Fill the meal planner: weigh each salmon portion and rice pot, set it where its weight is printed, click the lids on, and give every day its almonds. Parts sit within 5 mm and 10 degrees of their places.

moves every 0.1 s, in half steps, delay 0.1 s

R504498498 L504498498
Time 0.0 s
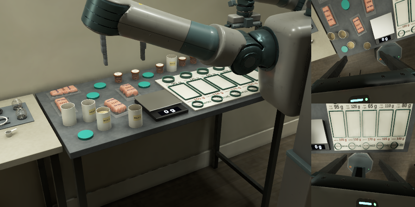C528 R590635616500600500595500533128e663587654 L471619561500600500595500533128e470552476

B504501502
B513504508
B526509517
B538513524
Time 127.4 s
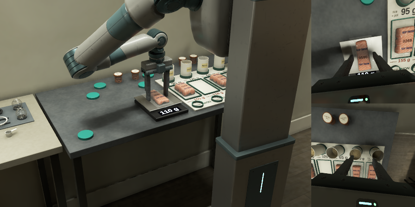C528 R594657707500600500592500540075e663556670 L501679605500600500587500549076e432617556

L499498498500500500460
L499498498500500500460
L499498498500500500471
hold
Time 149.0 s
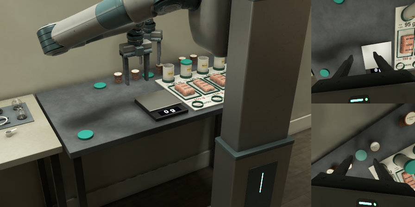C528 R490672686501600499598499480081e567575663 L476660601500600501588500548080e412591545

L416520391
L416520391
L416520391
L414520392
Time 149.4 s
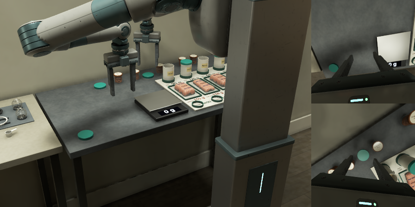C528 R490673686500600500598500480081e566576662 L462664583500600500588500548080e407582520

L414520392
L414520392
L416522391
L416522391
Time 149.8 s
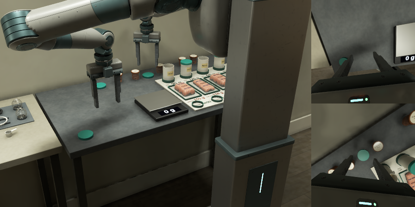C528 R490673686500600500598500480081e566576662 L448668565500600500588500548080e406567499

L417522393
L420520398
L434516416
L450512435
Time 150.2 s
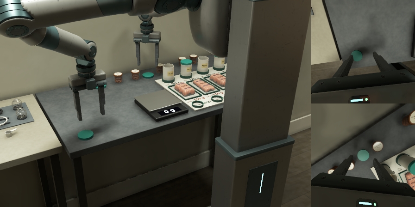C528 R490673686500600500598500480081e566576662 L435672549500600500588500547080e409553486

L471506461
hold
hold
hold
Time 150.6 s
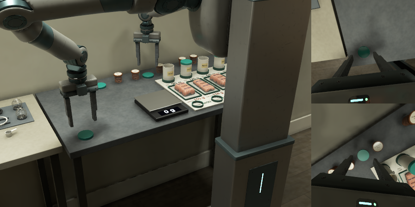C528 R490673686500600500598500480081e566576662 L431673544500600500588500547080e410549483

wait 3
R506498499 L504500500
L505500502
hold
L504498500
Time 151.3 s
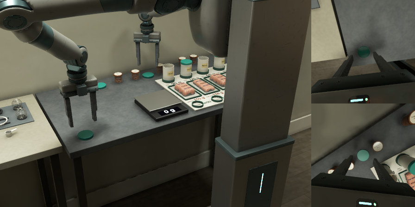C528 R490673686500600500598500480081e567576662 L431673544500600500588500547080e410550483

hold
hold
R502514499 L504514498
R502532499 L505532497
R501560497 L505558497
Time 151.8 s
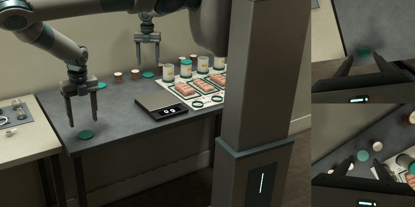C528 R490674687500600500598500480081e566577661 L431674544500600500588500548080e409551484

R502574499 L505572497
R502568499 L504568498
R504550498 L504550498
R504526498 L504528498
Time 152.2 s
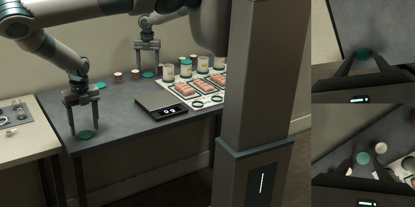C528 R490685687500600499598499480081e562585656 L432685544500600500588500548080e408559488

R504510498
hold
hold
hold
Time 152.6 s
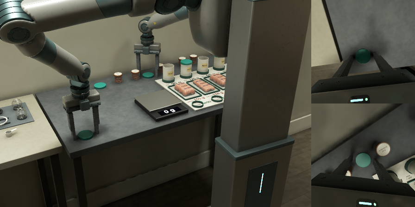C528 R490688687500600500598500480081e562586655 L432688544500600500588500547080e408560488

R504498498500500500467 L502498499500500500468
hold
hold
hold
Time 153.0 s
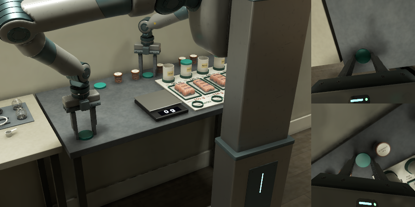C528 R490688687500600500598500480059e562586655 L432688544500600500588500547058e408560488

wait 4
R503486496 L502490499
R503468496 L503474501
R506438499 L513460514
R517404503 L528450536
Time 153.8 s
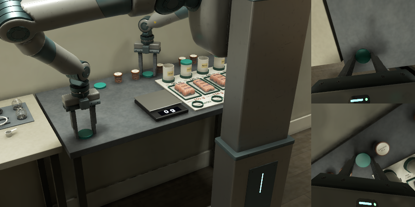C528 R490684686500600500598500480059e564583658 L432685544500600500588500547058e408558488

R537386509 L547448564
R563382517500496500500 L562450590
R589396525500492500500 L571456606e487564572
R611412530498488501500 L577460612
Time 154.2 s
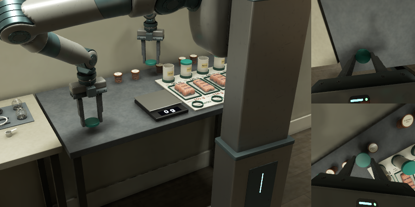C528 R498666689500600501598500482059e577571668 L440677557500600500588500548058e407564494

R623430533497484499500 L577462614
R633444535497480499500 L580466615
R638456535499478498500 L578468616
R641464538499476498500 L578470616
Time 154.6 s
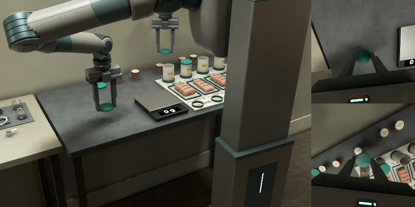C528 R518656695499600501600501492059e598563677 L452671576500600500588500548058e406577511

R642474540499476498500 L578472616
R642480540497474499500e617478509 L579472618
R642486540497474499500e618480502 L579474618
R642488540500474500500 L582474619
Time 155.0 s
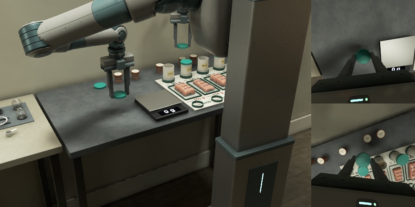C528 R540652702500600500600500507059e619558679 L465667596500600500588500547058e409588533

R641492538500474500500 L579474618
R641494538500474500500 L581474617e552530644
R641498538499474498500 L579474618
R641502538499476498500 L581476617
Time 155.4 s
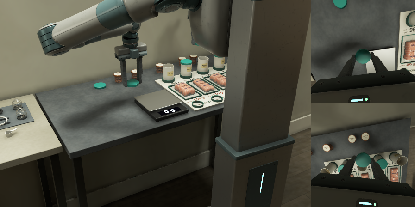C528 R560651708499600500598501520059e634557678 L476664613500600500588500547058e415593551

R642504540499478498500 L579478618
R641506538500478500500 L578478616
R639506539502480499500 L578478616
R637508538502482499500e575498472 L578476616
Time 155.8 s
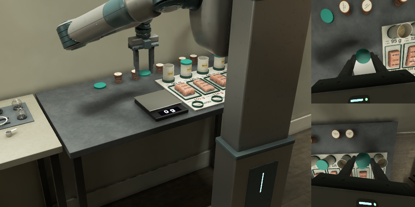C528 R586653716500600500594501534059e655557673 L490660636500600499588501547058e428596577

R622508534502488499500 L579478618e585490612
R598506525 L577478618e588482609
R565504516499496498500 L576480617
R535502508 L575480613
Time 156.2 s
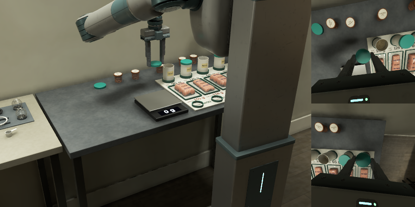C528 R603654721499600500592500539059e663556670 L501657653500600499588501548058e439595592

L566482599
R504498498502500499500 L552486579
L533488553
L517492527
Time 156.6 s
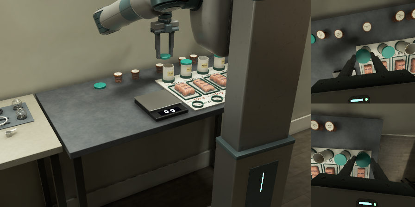C528 R606655723500600500592500540059e665556669 L511655670500600499588501547058e453592606

hold
hold
hold
hold
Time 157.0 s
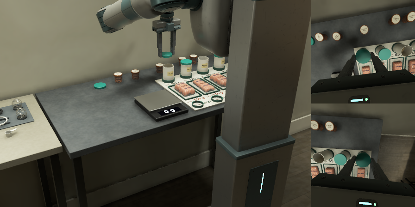C528 R606655722500600500592500540059e665556669 L513654672500600500588500547058e456591608

hold
R498496496
R496496495 L497498495
L496498495
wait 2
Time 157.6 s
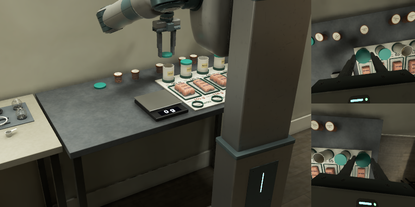C528 R605655722500600500592500540059e665556669 L513654672500600500588500547058e456591608

hold
R501502493503500501500 L502504490503500501500
R504508485505500502500 L506510484505500502500
R508516474508500503500 L511520473508500503500
